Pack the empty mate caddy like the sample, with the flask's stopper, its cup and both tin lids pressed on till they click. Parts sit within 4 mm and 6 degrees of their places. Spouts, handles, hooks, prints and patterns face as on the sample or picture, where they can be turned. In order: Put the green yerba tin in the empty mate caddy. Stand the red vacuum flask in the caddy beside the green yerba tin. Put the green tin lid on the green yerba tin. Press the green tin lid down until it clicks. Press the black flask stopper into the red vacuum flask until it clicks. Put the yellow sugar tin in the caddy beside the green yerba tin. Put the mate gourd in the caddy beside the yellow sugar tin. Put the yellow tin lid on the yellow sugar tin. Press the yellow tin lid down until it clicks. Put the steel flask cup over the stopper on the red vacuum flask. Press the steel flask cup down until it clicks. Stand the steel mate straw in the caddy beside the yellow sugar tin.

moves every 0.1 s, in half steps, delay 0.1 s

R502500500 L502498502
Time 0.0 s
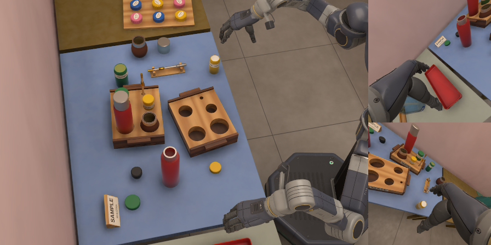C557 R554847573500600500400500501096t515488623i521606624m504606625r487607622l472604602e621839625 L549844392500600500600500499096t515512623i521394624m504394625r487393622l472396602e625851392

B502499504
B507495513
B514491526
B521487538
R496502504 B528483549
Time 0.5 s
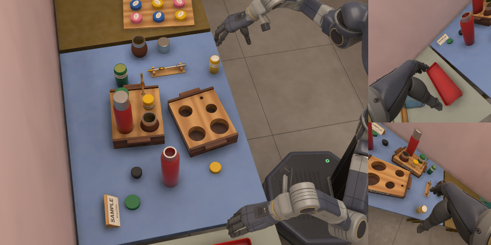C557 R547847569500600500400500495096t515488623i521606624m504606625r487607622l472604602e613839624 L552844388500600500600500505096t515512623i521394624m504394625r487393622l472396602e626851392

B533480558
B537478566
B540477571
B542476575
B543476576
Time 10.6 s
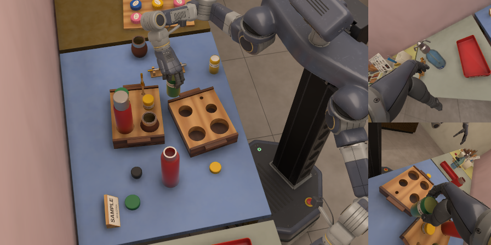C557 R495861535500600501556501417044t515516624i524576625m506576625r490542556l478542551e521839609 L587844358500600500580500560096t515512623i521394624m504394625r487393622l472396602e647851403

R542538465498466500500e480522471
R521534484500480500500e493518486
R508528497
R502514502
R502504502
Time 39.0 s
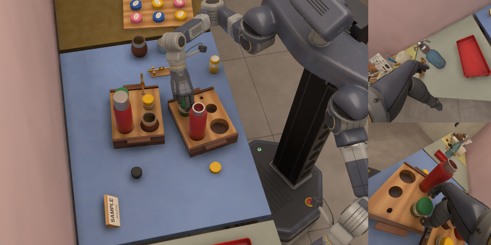C557 R505878525500600500529500404062t515508624i524584625m506586625r490541566l479539559e532849612 L587844358500600500580500560096t515512623i521394624m504394625r487393622l472396602e647851403

R502508502500498500500t500505500i500495500m500495500
Rt500504500i500495500m500495500
R502500502500500500500t500504500i500499500m500495500
Rt500499500m500495500
Rt500501500i500499500m500500501
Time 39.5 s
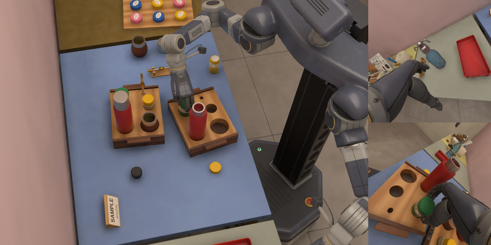C557 R505880526500600500529500404051t515513624i524579625m506579625r490541566l479539559e533851612 L587844358500600500580500560096t515512623i521394624m504394625r487393622l472396602e647851403

Rt501513499i499493500m500495499r500500498l500501499
Rt502527495i499487498m500489497r500500497l501500497
Rt503534492i499483497m499485495l501500497
Rr500500497l501501497
R500498502t503533491i498482496m500483495r500500497l501501498
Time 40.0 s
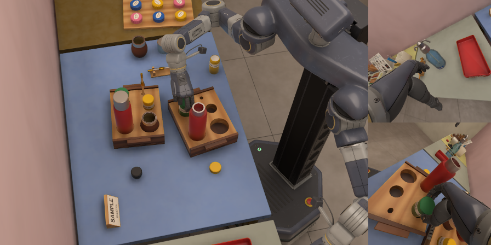C557 R505880526500600500529500404047t515516624i524578625m506577625r490541563l479539557e533851612 L587844358500600500580500560096t515512623i521394624m504394625r487393622l472396602e647851403

R500496502l500500498
R502492500r500500497l500500498
R502488500e494488502
R502488502t503534491i498482497r499501497l500501498
R502490502
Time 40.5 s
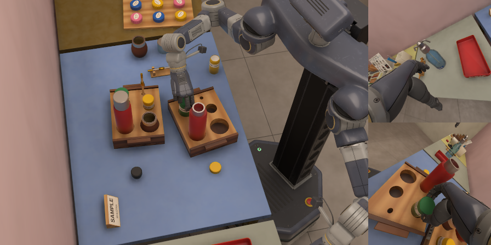C557 R505879526500600500529500404047t515516624i524578625m507577625r491541559l479540553e532849612 L587844358500600500580500560096t515512623i521394624m504394625r487393622l472396602e647851403

hold
Rr500501498l500501499
R500498502
hold
hold
hold
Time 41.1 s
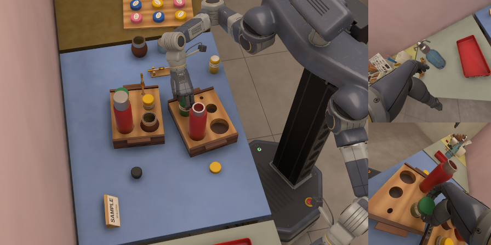C557 R505878526500600500529500404047t515516624i524578625m507577625r490542556l478542551e532849613 L587844358500600500580500560096t515512623i521394624m504394625r487393622l472396602e647851403

R502504500500496500500
R502510500500494500500
R502514502500492500500
R502512502500492500500
R502506502
hold
